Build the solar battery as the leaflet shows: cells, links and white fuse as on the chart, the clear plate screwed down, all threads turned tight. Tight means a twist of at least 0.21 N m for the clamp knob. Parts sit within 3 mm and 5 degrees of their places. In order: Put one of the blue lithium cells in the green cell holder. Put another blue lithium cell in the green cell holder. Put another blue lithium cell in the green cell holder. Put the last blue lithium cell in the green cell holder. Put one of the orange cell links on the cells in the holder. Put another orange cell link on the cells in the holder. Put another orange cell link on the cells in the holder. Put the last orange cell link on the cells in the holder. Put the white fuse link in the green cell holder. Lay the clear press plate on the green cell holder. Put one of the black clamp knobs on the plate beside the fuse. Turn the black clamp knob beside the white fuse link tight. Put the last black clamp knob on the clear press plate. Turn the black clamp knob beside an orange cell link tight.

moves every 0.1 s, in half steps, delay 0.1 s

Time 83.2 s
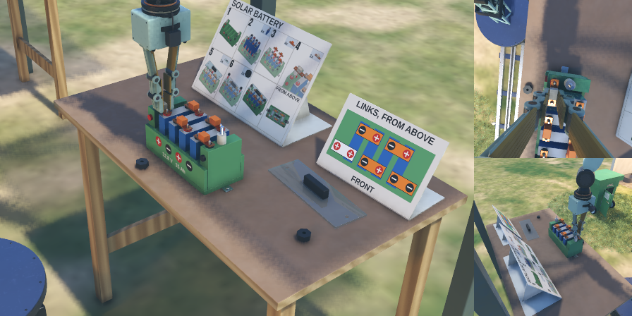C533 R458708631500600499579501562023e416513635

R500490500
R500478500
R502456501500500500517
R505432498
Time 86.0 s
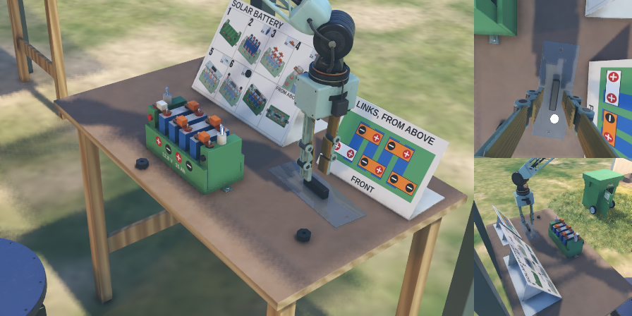C533 R552728589498600500584502554044e456582611

R503502499
hold
hold
hold
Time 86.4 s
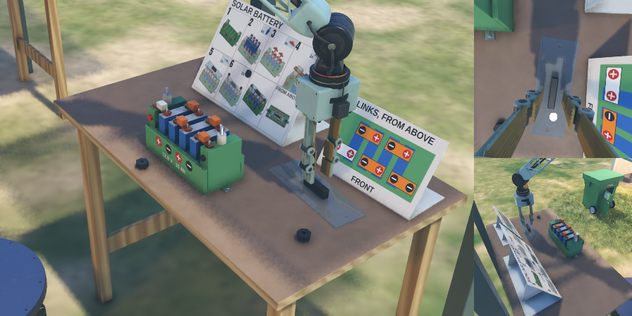C533 R553728589500600499584501554044e456582611

R501510498
R501520498
R500532500
R500534500
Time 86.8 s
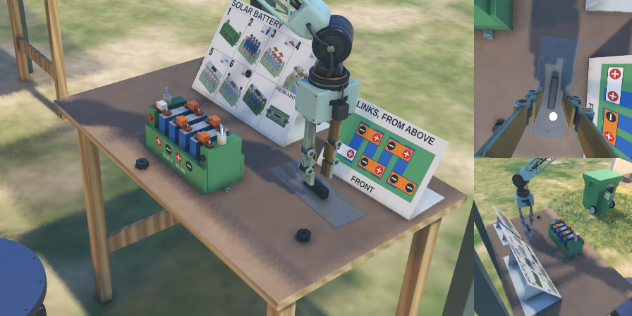C533 R554731589500600499584501554044e456583611

R500530500
R500522500500500500460
R500510500500500500460
R500504500500500500460
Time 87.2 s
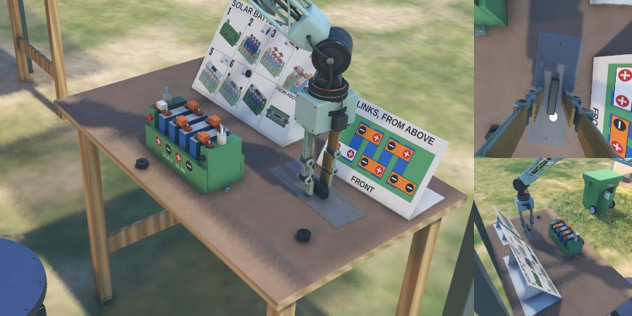C533 R554737589500600499584501554044e457588610

R498502499
R498500499500500500465
hold
hold
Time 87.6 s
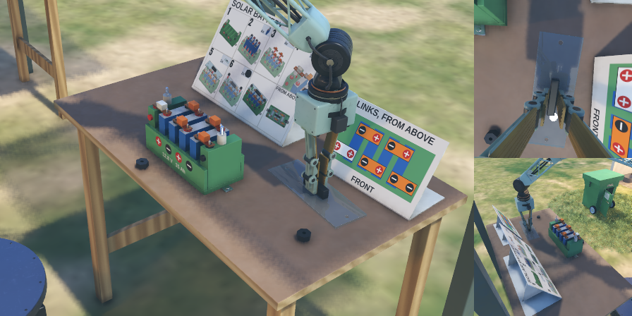C533 R553737589499600499584501554017e457588610

hold
hold
R500488500
R497470501
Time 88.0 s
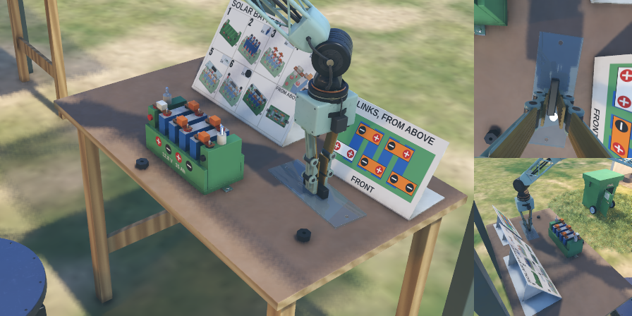C533 R553737589499600499584501554017e457588610

R490442503
R481420506500498500500
R463412515
R446412521501498503500
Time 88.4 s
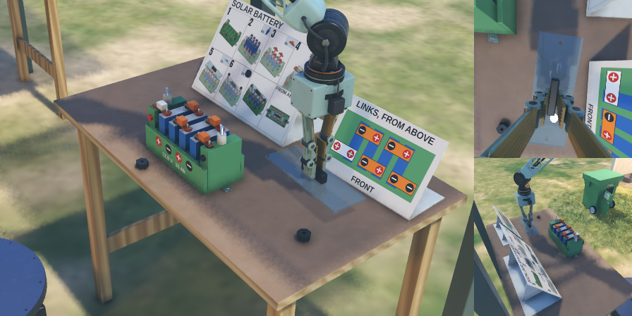C533 R550724590501600499584500555017e454577611

R436418524501496504500
R430420524
R428426526
R424430529502498507500
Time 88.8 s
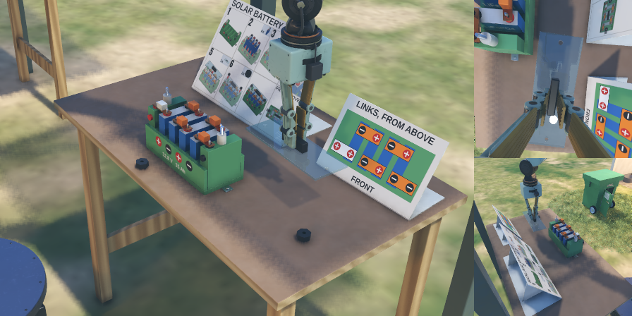C533 R537707595502600498583499556017e444554615

R419438533501496504500
R412450535501496504500
R407464535
R403476534502498507500
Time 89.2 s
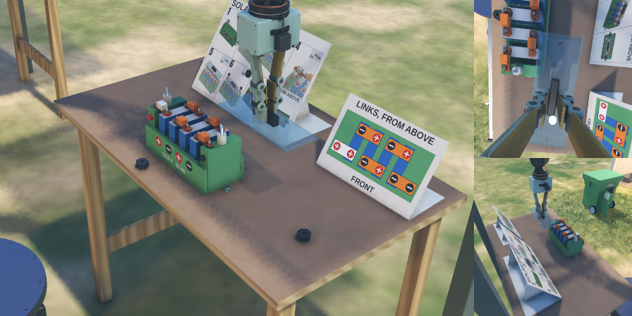C533 R518695603503600498581498558017e431533619

R401488535
R400494537502498507500
R400498537502496507500
R405502537
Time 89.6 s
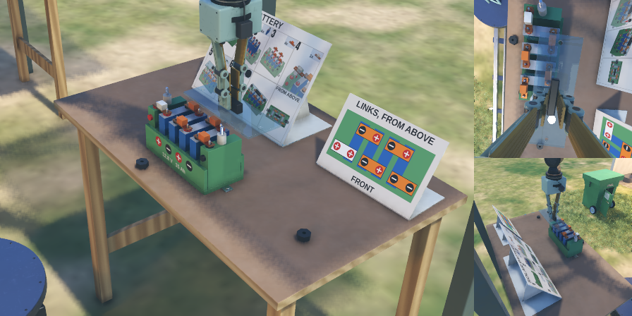C533 R497692611502600498580499559017e421520624

R414506534501498504500
R427508527501498504500
R451504519
R471502511
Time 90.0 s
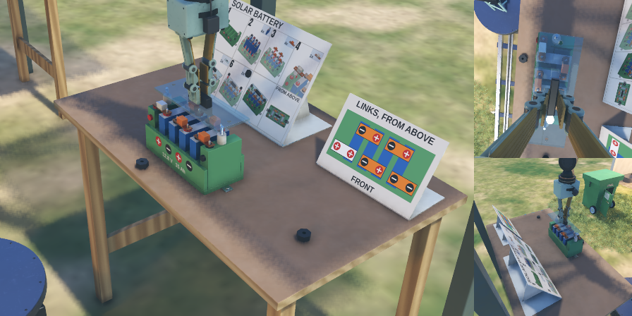C533 R480694618502600498579500561017e413512628

R487502506
hold
hold
hold
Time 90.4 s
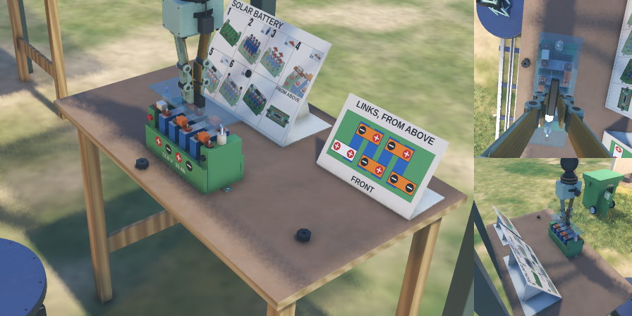C533 R477694619500600499579501561017e413511629

R498504499500498500500
R498508499
R498512499
R500514500
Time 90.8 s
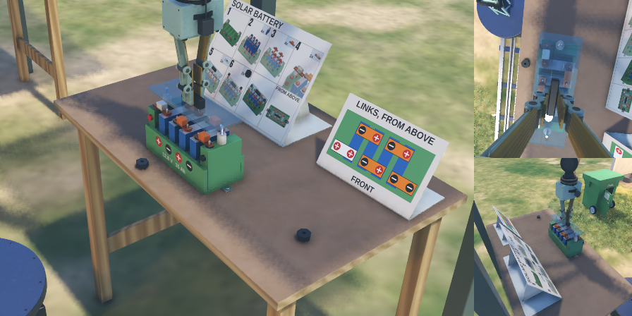C533 R477695619500600499579501562017e413512628

R500520500
R500526500
R500522500
R500514500
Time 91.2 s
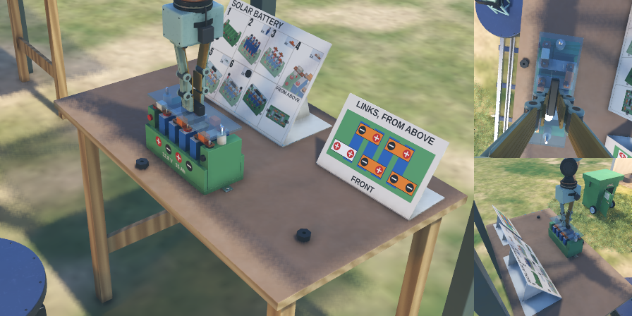C533 R477700619500600499579501562017e416515628

R499506502
hold
hold
hold
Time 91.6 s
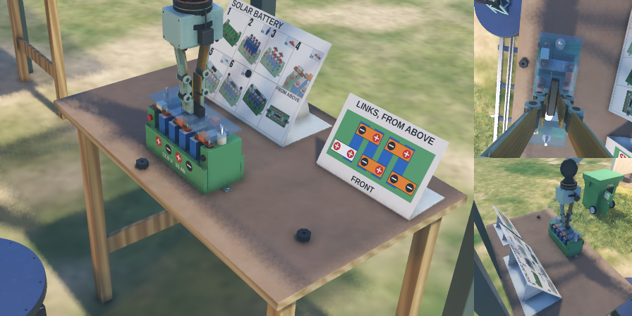C533 R477701619500600499579500562017e417515628

R500506500500500500519
hold
hold
hold
hold
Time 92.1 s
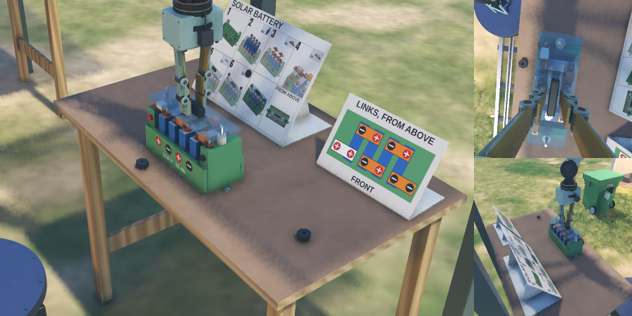C533 R477702619500600499579501562036e417516628

hold
R500498500
R498488499
R498474499500498500520
R494456498500488500500
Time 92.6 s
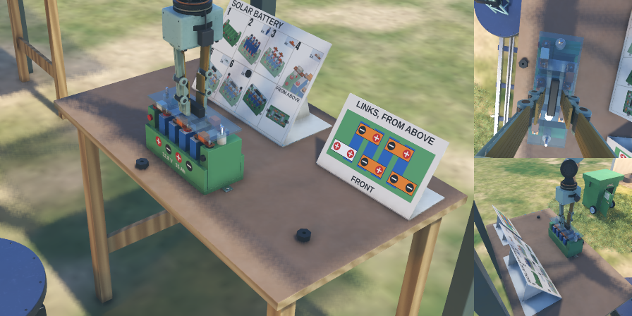C533 R477701619500600499579501562036e417515628

R489448496500476500500
R468460493500462500500
R449482489499452502500
R432500483499446502500
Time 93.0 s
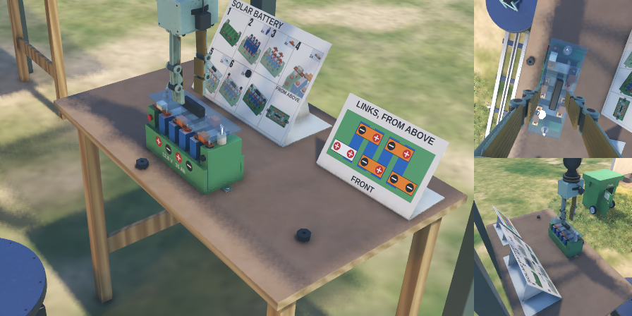C533 R474691618501600499567500574056e409508628

R422508479499442502500
R418518480499440502500
R421528483499440502500
R434542483499440502500
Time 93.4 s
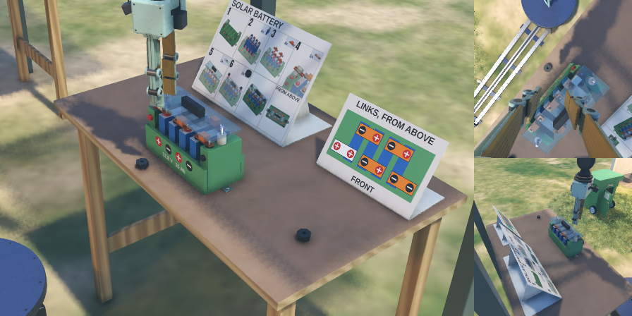C533 R458693615502600499529500596056e403504625

R450556487499442504500
R468570493499442504500
R482580496499446504500
R490590499499466502500
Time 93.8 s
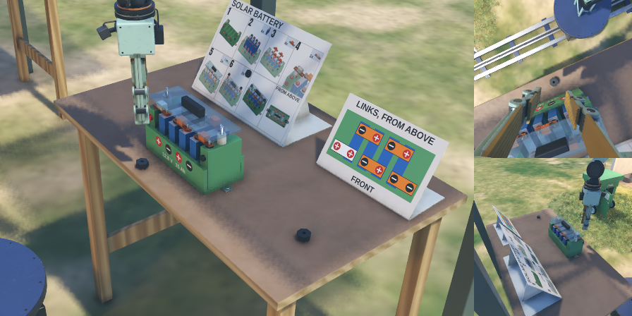C533 R446705612502600500484501599056e408509621

R497596501
R500586500
R500568500
R498548499
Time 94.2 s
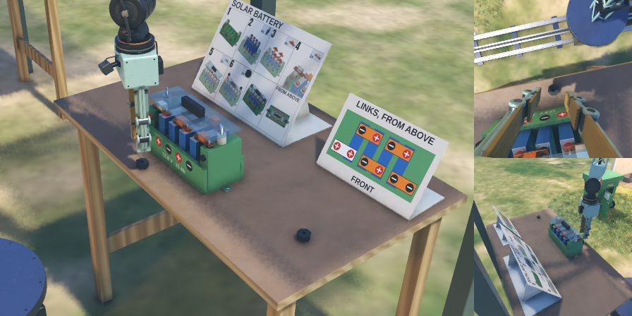C533 R445725612500600500469500595056e423524617

R500530500
R500512500
hold
hold
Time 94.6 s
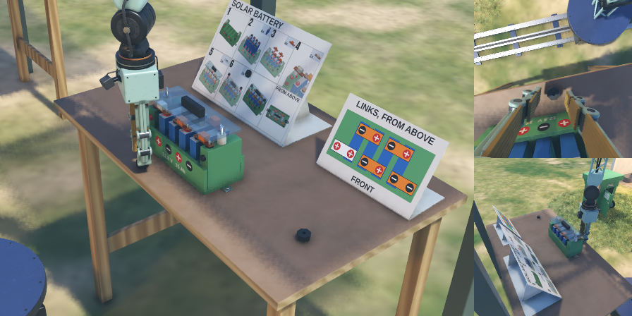C533 R445732612501600500469501595056e429531616

R500504500
R499512502
R499522502
R501526503
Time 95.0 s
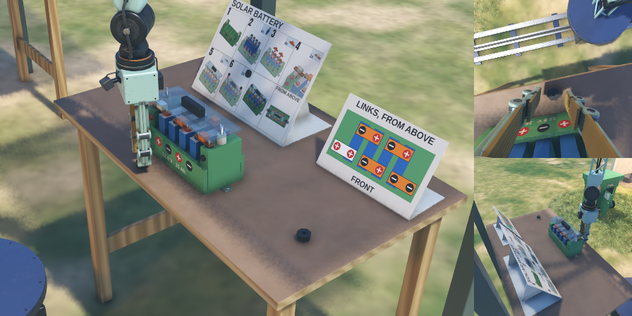C533 R445734612501600500469501595056e430532616

R502522501
R500514500500500500460
R498508499500500500460
R500504500500500500460
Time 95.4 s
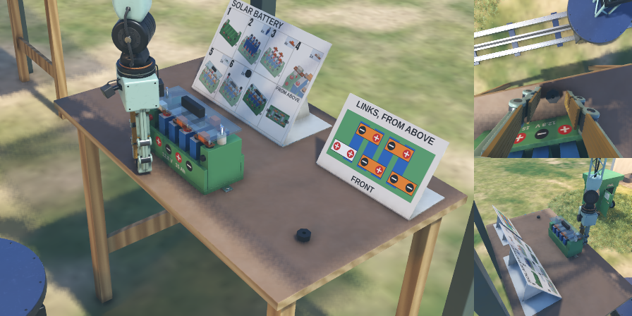C533 R445738612501600500469500595056e433536615

hold
R500500500500500500460
R500500500500500500467
hold
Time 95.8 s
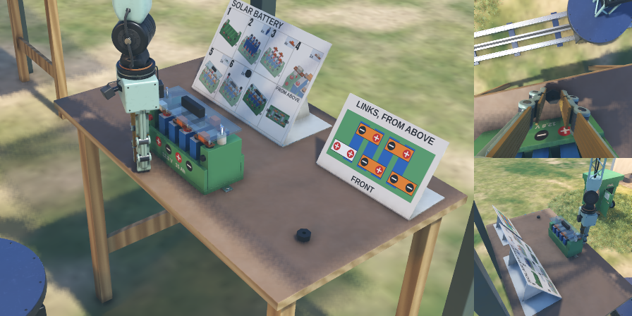C533 R445739612501600500469500595032e433537615

hold
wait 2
R500486500
R500470500
R500446500500490500500
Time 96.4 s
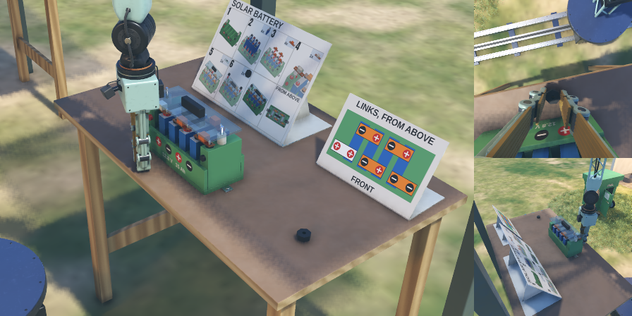C533 R445738612501600500469500595031e433536615

R500428500500478500500
R499414502500460500500
R503408503500444500500
R504410506501438503500
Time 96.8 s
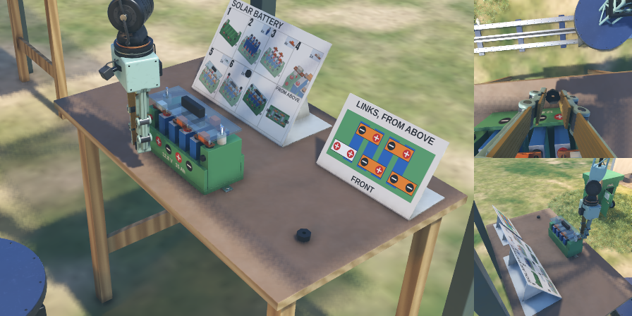C533 R445723612502600500453501588031e422522618

R504410512501438504500
R511418523499438502500
R518428538499436502500
R527448556499436502500
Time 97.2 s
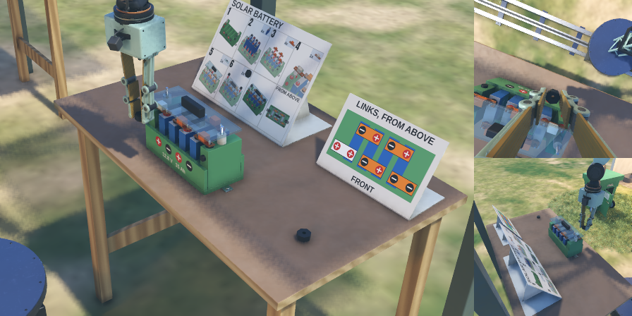C533 R446703615502600500418502558031e407507623

R533466571501436503500
R538482579502438501500
R536492580502442501500
R531500568503450499500
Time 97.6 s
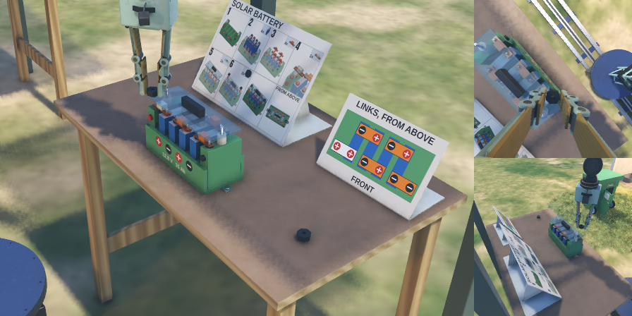C533 R453694629500600499401500513031e403503634

R523504555504460499500
R517504536504474499500
R511504523503486499500
R505504510503494499500
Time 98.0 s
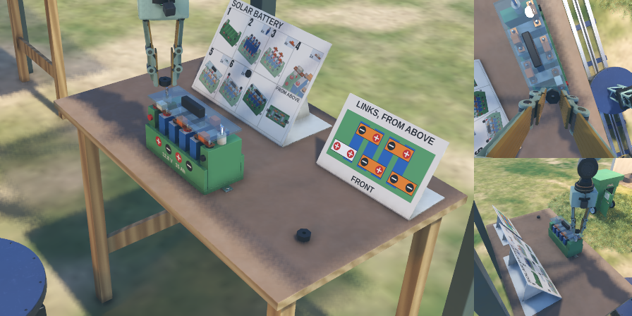C533 R459695641500600499402500482031e406505642

hold
hold
hold
R500506500
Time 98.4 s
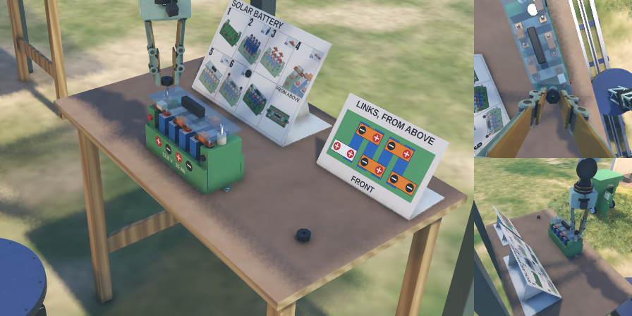C533 R459695642500600501402500480031e406505642

R498514499
R500518500
R500518500
R500516500
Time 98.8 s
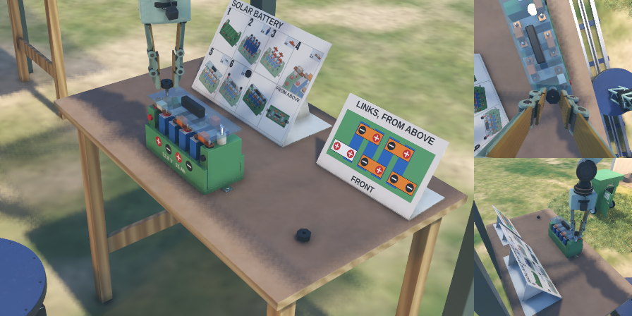C533 R459698642500600501402500480031e408507642

R500514500501506498500
R500508500501534498500
R500506500500562500500
R500506500500576500500
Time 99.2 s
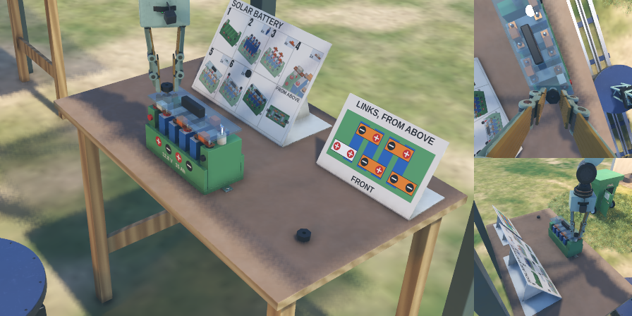C533 R459700642501600501400501491031e410508642

R500506500500580500500
R500506500500580500500
R500506500500580500500
R501506498503580499500
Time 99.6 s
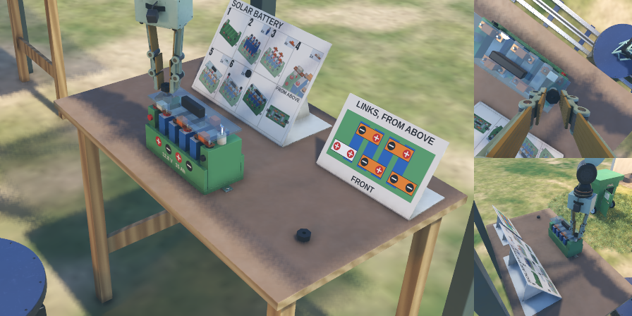C533 R459700642501600500412501548031e410508643

R501506498501580498500
R501506498500580500500
R500506500499578502500
R500506500500580500500
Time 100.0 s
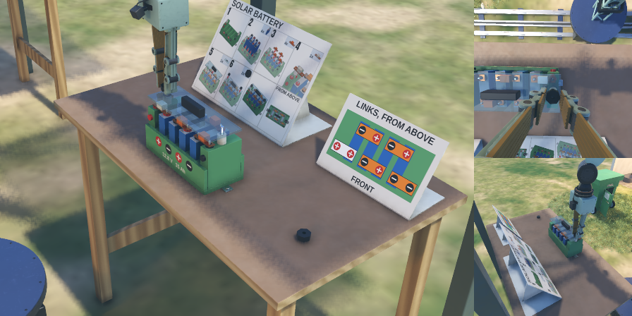C533 R459700642501600500455501589031e410508643

R501506498500580500500
R501506498500580500500
R501506498500580500500
R501506498500580500500
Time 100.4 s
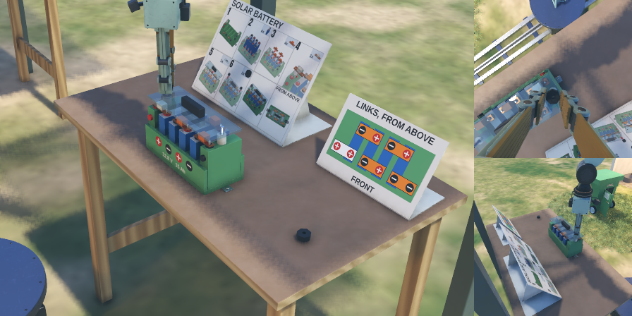C533 R459700642500600499514501599031e410508643

R501506498500580500500
R499506497501578498500
R499506497500580500500
R499506497500580500500
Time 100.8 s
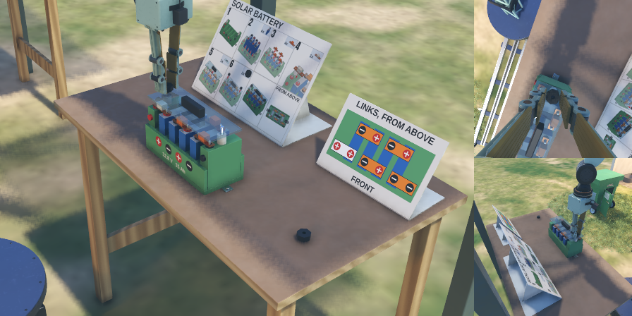C533 R459700642500600499568500574031e410508643

R499506497500580500500
R499506497500580500500
R499506497500582500500
R499506497500582500500
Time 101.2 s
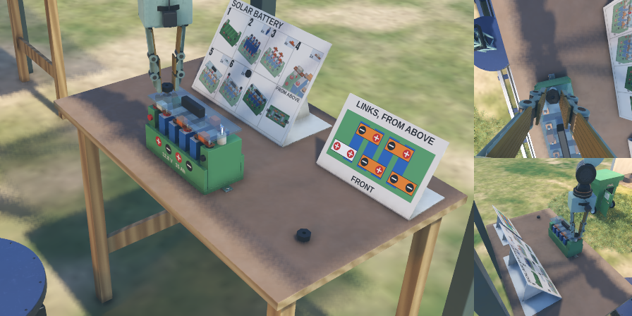C533 R459700642500600499598500522031e410508643

R499506497500582500500
R499506497500584500500
R499506497500584500500
R499506497500582500500
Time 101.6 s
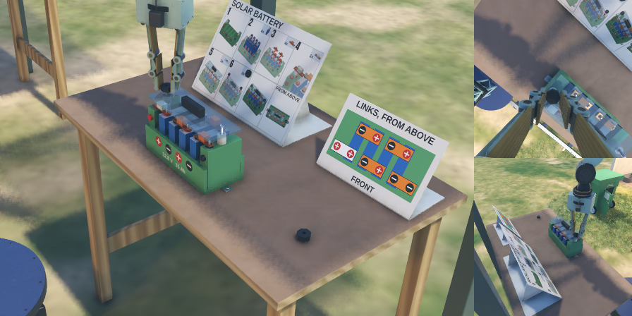C533 R459700642500600500592500460031e410508643

R499506497500582500500
R498506499499582502500
R498504499499584502500
R498504499500574500500
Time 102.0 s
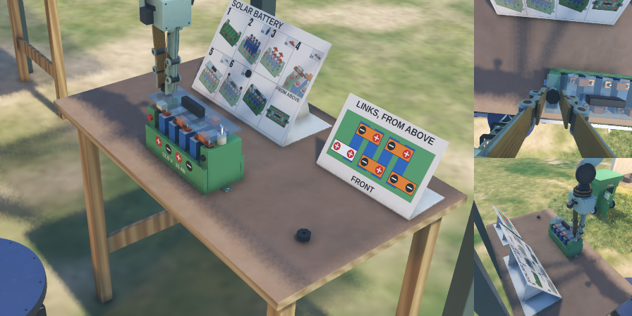C533 R459700642500600500551501414031e410508642

R499504497500542500500
hold
hold
R498504499500500500512
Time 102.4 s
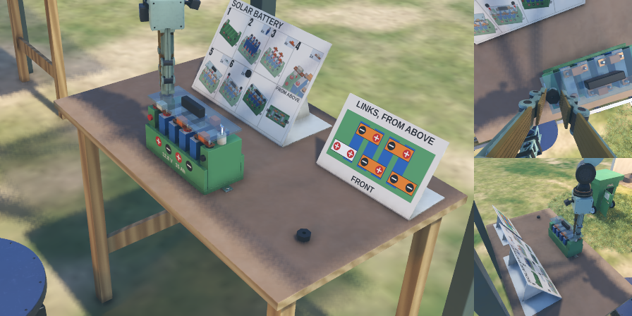C533 R459700642500600500520500402031e410508642

hold
hold
hold
R500500500
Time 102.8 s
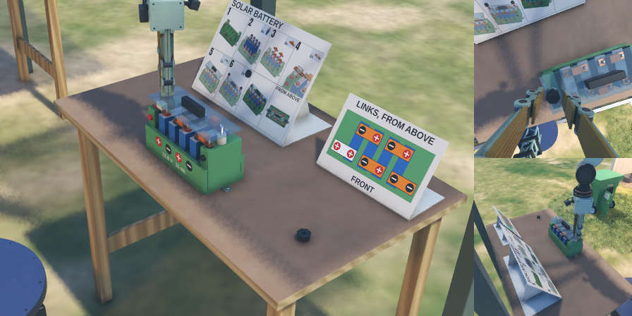C533 R459700642500600500519501402043e410508642

R500500500500476500500
R500500500500442500500
R500500500499422502500
R500500500500418500500
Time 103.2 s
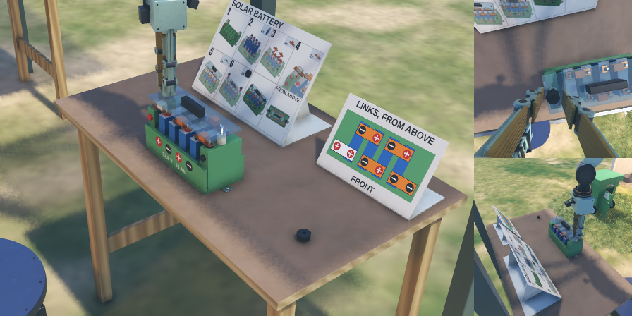C533 R459700642500600500539501408043e410508642

R500502500500416500500
R500500500500418500500
R502500501500420500500
R500500500500420500500
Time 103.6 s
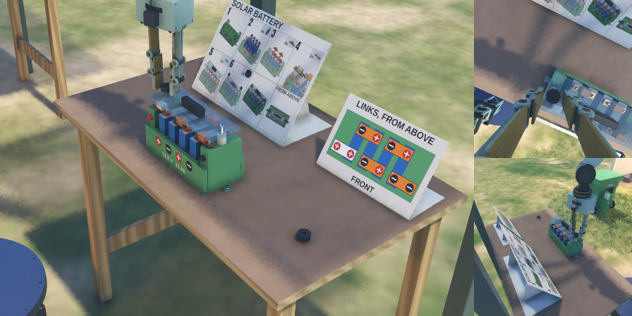C533 R459700642499600500586501449043e411509643

R500500500500418500500
R500500500500418500500
R500500500500420500500
R500500500500420500500
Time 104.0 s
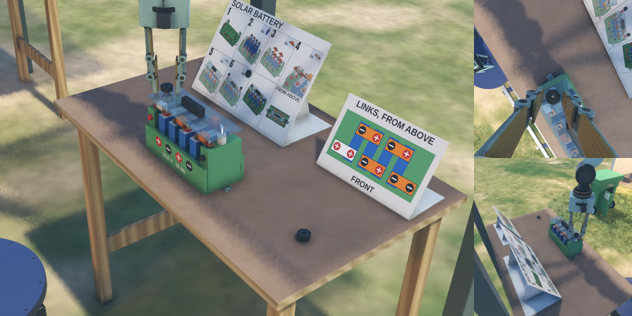C533 R459700642499600500600501509043e411509643

R500500500500420500500
R500500500500420500500
R500500500500420500500
R500500500500422500500
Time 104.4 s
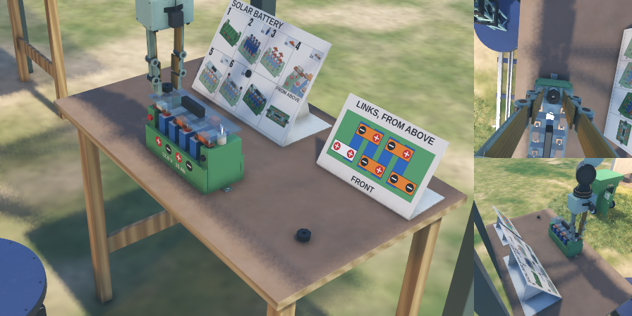C533 R459700642500600499576501565043e410508643

R500500500500422500500
R500500500500422500500
R500500500500424500500
R500500500500424500500
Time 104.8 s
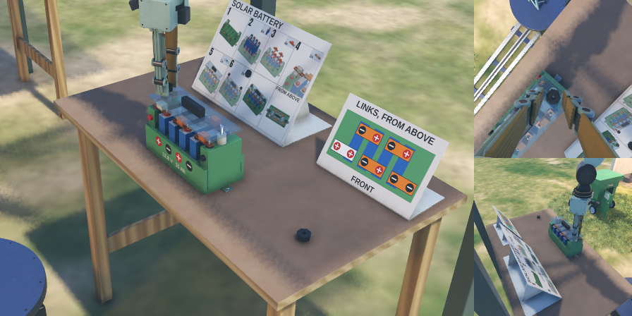C533 R459700642500600499525500597043e410508643

R500500500500424500500
R500500500500422500500
R500500500501422498500
R500500500501424498500
